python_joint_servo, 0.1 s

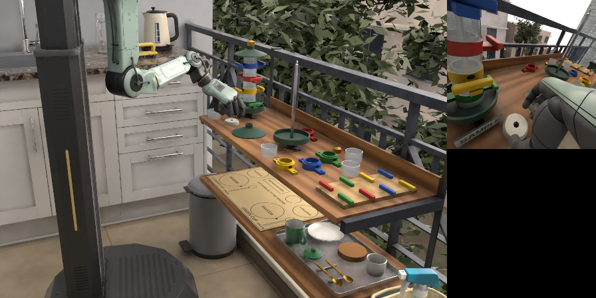R joints -45 -8 106 -38 -79 98, 465 213 38, 25 25 -93, 71 -70 0, 39, tips 20 16 140, 20 96 141, 8 52 90, -13 48 79. Torso joints 711. Base. Camera 78 -1511 570, 19 91 -36, 98 -20 1
arm.servo_j([-0.790, -0.145, 1.847, -0.663, -1.382, 1.713])
arm.gripper.move(0.039)
arm.move_thumb(0.020, 0.016, 0.140)
arm.move_index(0.020, 0.096, 0.141)
arm.move_middle(0.008, 0.052, 0.090)
arm.move_ring(-0.013, 0.048, 0.079)
torso.move(0.711)
base.move(0.000, 0.000, 0.000)

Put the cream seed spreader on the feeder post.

arm.servo_j([-0.793, -0.133, 1.780, -0.670, -1.339, 1.749])
arm.gripper.move(0.040)
arm.move_thumb(0.020, 0.016, 0.139)
arm.move_middle(0.008, 0.053, 0.090)
